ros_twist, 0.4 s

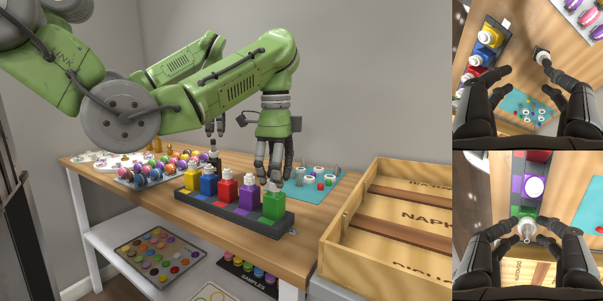R 416 -200 980, 0 0 -100, 87 49 0, 29, tips 19 -22 147, 18 22 147, -18 23 147, -18 -23 147. L 435 99 1044, 0 0 -100, 58 81 0, 52, tips 19 34 146, 18 -34 146, -18 -34 146, -18 34 146. Base. Camera 83 -563 1170, 49 84 -25, 86 -51 -4

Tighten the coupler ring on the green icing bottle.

right_twist: {linear: {x: -0.001, y: 0.000, z: -0.006}, angular: {x: 0.00, y: 0.01, z: 1.89}}
right_gripper: {position: 0.028}
right_thumb: {thumb_x: 0.000, thumb_y: 0.000, thumb_z: 0.000}
right_index: {index_x: 0.000, index_y: 0.000, index_z: 0.000}
right_middle: {middle_x: 0.000, middle_y: 0.000, middle_z: 0.000}
right_ring: {ring_x: 0.000, ring_y: 0.000, ring_z: 0.000}
left_twist: {linear: {x: 0.000, y: 0.000, z: 0.000}, angular: {x: 0.00, y: 0.00, z: 0.00}}
left_gripper: {position: 0.053}
left_thumb: {thumb_x: 0.000, thumb_y: 0.000, thumb_z: 0.000}
left_index: {index_x: 0.000, index_y: 0.000, index_z: 0.000}
left_middle: {middle_x: 0.000, middle_y: 0.000, middle_z: 0.000}
left_ring: {ring_x: 0.000, ring_y: 0.000, ring_z: 0.000}
cmd_vel: {linear: {x: 0.000, y: 0.000}, angular: {z: 0.000}}
